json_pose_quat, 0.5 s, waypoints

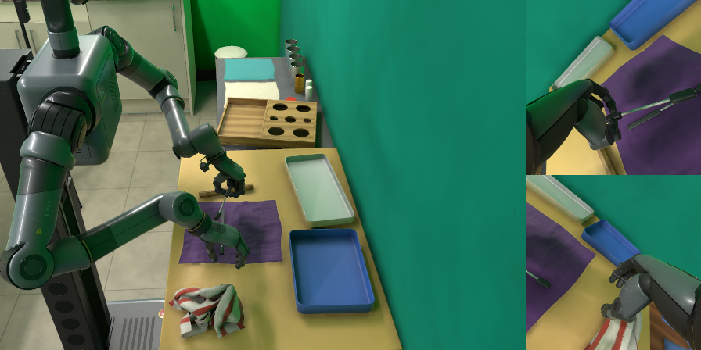R 411 -238 108, 1 -1 -100, 100 -1 1, 44, tips 17 16 123, 26 77 125, 6 77 125, -15 77 121. L 421 58 79, -22 3 -98, -98 -2 22, 1, tips 17 -32 107, 25 -55 109, 6 -45 64, -13 -42 57. Base. Camera 425 -1170 1077, 7 80 -60, 100 -8 1
{"right": {"position": [0.411, -0.238, 0.108], "rotation": [0.005, 0.712, 0.702, 0.000], "gripper": 0.044, "thumb": [0.017, 0.016, 0.123], "index": [0.026, 0.077, 0.125], "middle": [0.006, 0.077, 0.125], "ring": [-0.015, 0.077, 0.121]}, "left": {"position": [0.421, 0.058, 0.079], "rotation": [0.066, 0.709, -0.697, -0.088], "gripper": 0.001, "thumb": [0.017, -0.032, 0.107], "index": [0.025, -0.055, 0.109], "middle": [0.006, -0.045, 0.064], "ring": [-0.013, -0.042, 0.057]}, "base": [0.000, 0.000, 0.000]}

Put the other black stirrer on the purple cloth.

{"right": {"thumb": [0.017, 0.016, 0.124], "middle": [0.006, 0.078, 0.125], "ring": [-0.016, 0.077, 0.121]}, "left": {"position": [0.422, 0.003, 0.029], "rotation": [0.075, 0.785, -0.606, -0.104], "gripper": 0.000, "thumb": [0.019, -0.037, 0.106], "index": [0.025, -0.050, 0.106], "ring": [-0.013, -0.041, 0.058]}}
